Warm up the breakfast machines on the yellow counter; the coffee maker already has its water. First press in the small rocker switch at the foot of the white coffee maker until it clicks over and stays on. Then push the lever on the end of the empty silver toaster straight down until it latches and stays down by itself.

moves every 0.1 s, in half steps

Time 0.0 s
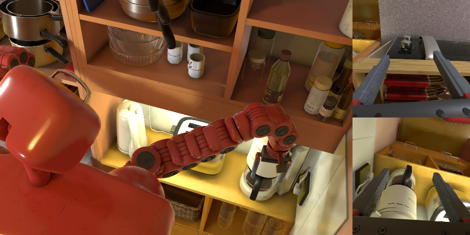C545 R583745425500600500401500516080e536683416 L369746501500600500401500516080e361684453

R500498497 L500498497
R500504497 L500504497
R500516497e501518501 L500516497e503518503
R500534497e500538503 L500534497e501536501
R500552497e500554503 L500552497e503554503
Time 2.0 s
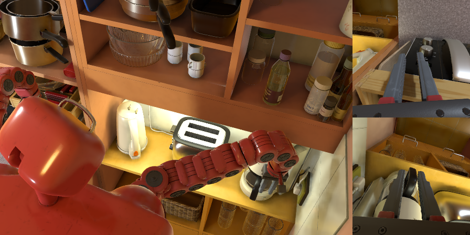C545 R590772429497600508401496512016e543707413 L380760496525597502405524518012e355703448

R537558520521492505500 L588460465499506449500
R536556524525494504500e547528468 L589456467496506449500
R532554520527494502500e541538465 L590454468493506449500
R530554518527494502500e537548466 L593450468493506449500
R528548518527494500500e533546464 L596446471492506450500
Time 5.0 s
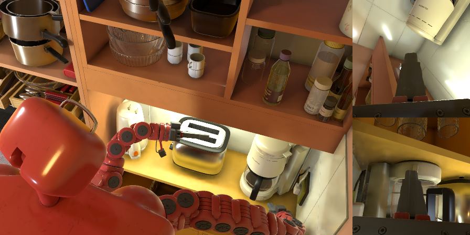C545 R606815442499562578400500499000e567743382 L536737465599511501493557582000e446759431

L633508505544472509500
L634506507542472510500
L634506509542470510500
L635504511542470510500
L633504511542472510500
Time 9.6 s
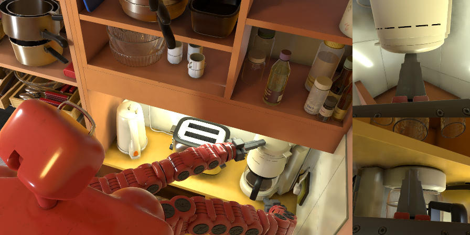C545 R605822452500563578400500499000e564753389 L590745467591512541459502591000e482741419

R492500518e480548496
Re485550492
Re488550487
Re489548483
Re495544483
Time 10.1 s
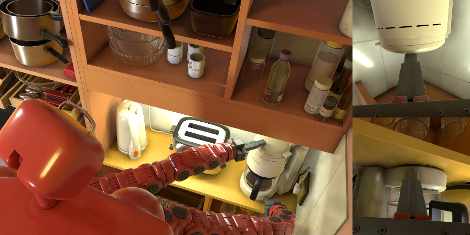C545 R606821452500563578400501499000e561762386 L590745467591512540459502591000e482741419

Re496542481
Re498536483
R493502507e500536476 L500512503497500506500
R496500487e498528466 L499490499499500501500
R500486476 L489476502500498500500
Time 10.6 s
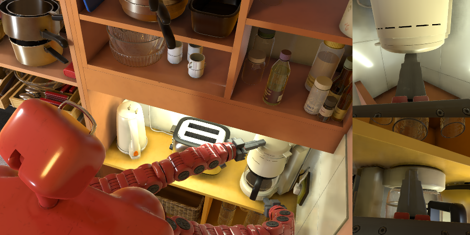C545 R605822452499563578400500498000e560770381 L590745467591512541459503591000e482741419

R500468473500498503500 L470472514
R497434473500498503500 L445472529499494501500
R494400473501496504500 L420482543497490503500
R488382473501496507500 L406496554494486505500
R485374478503496506500 L397508565494484505500
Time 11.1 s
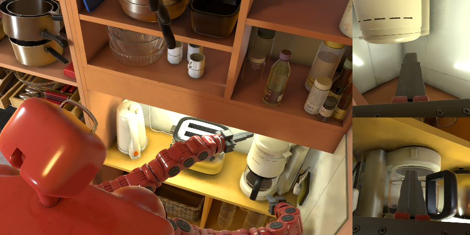C545 R605805446496563578400498497000e561765374 L576742475588515546453504588000e476748420

R474374489503496506500 L393522569491482508500
R459376497 L393528569493482510500
R440384509503498503500 L393534567493480510500
R423402517 L394536565494480511500
R408420533504502502500e478496477 L396546564492480512500
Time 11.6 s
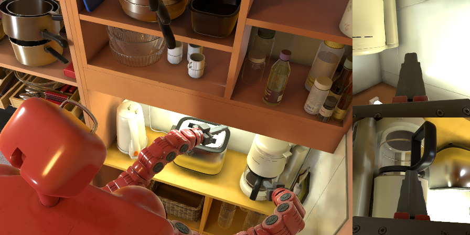C545 R594781447495562578400496496000e559756368 L554749490579524556441505581000e467756423

R396440547e475502488 L397544563492482512500
R392456560504502502500 L399548561490482512500
R391468568506502500500 L396548561490482512500
R395478578506502500500e470516533 L394550560490482512500e474512519
R400482584507502499500 L396550558492482512500e457522524
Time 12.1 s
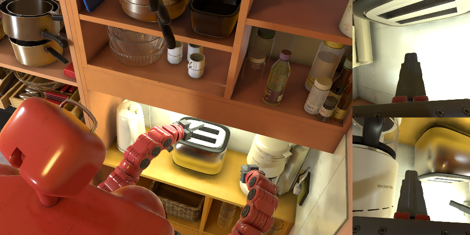C545 R572775461497560580400496499000e553757368 L532760503569535564431504572000e457762427

R409484590510504499500 L396548555492482512500e455520528
R413488594510504499500 L396550555491482514500
R411494596507504499500 L396550553490482512500
R413494597509506498500 L396554553490482512500
R422496586e459518573 L405552547492482512500e471512519
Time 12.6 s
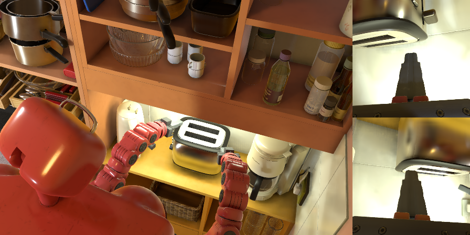C545 R554773482500556583400497502000e545758381 L510772515556545569422502562000e447766433

R435494571507506499500 L422542539494486511500e469510520
R454494548506504497500 L448528523495490507500e478508515
L471512513
L489502502
hold
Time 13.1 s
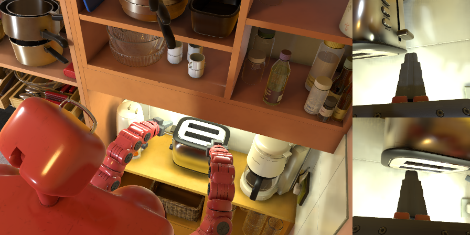C545 R547773490503554584400498504000e540761389 L502777520550549571418500558000e443768435

hold
hold
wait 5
R499510499 L508510506
R500522500 L515524513
R500528500 L517534512
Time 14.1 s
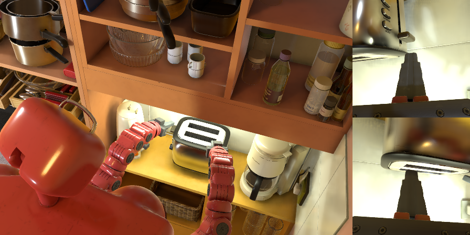C545 R547775490503554584400498504000e540762389 L504779521550549571418500558000e443768436

R501526499 L511538509
R500520497 L504538504
R499516499 L500538500
L497544497
L497554497
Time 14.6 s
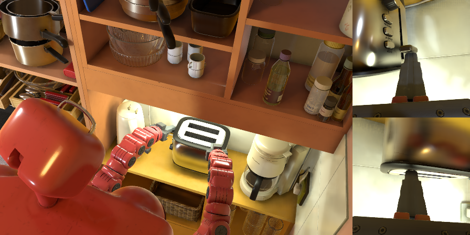C545 R547778490503553585400498504000e539765388 L505787522551549571418500558000e444771435

L499564501
L500570503
L499572501
L499570499
L497564500
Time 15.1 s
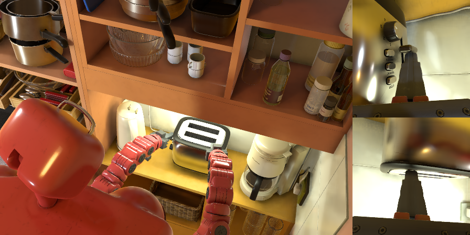C545 R547778490503552585400499504000e539765388 L505799522551548572418500558000e442777434

L499554499
L499528501
hold
hold
L499528499
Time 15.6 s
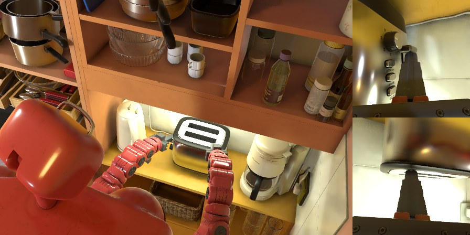C545 R547778490503552585400499504000e539765388 L505802522551546572418500558000e442779433

L499528499
hold
R501508501 L497520497
R501504501 L496506498
R503496500 L492482497
R503482497 L486454491
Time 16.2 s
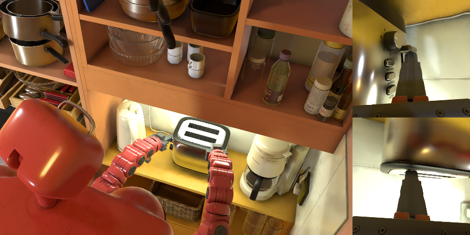C545 R547778490503553585400498504000e539765388 L505802522551547572418500558000e441779433

R499468484499500501540 L480426481
R497450465500500500540 L473402465
R495446445500500500540 L465402451500500500540
R496454433500500500540 L461404440500500500540
R495466436500500500540 L461414438500500500540
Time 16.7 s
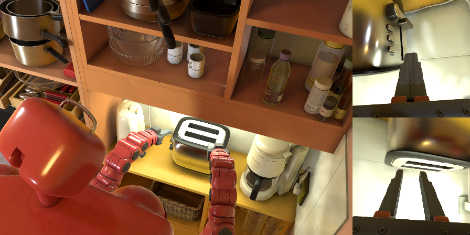C545 R547770483503553584400498505037e542760383 L499785515550549571418500558006e440775430

R496476446500498500540 L463426436500500500540
R499486460499498501529 L465442442500500500540
L471456451500500500540
R496496490 L479468465500500500531
R497498497500500500500
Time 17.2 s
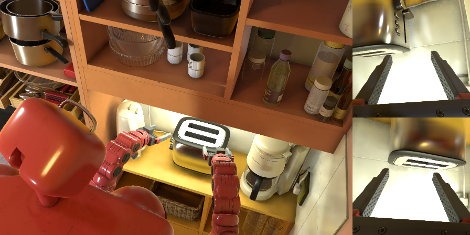C545 R547767475502554584400498504080e544758377 L492773504550549571418500558078e438773425

hold
hold
R496496498
hold
hold
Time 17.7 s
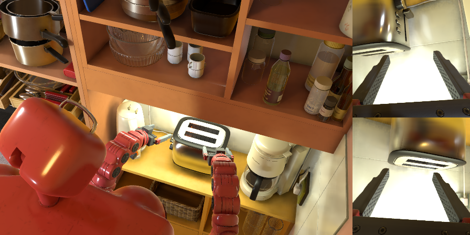C545 R547767475502554584400498504080e544758377 L492772503550549571418500558080e438773424

hold
hold
hold
hold
hold
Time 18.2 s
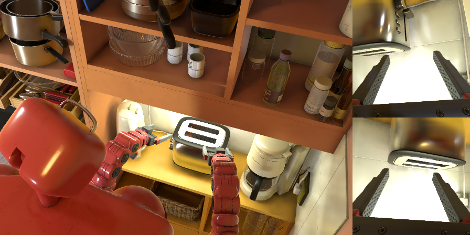C545 R547767475502554584400498504080e544758377 L492772503550549571418500558080e438773424

done
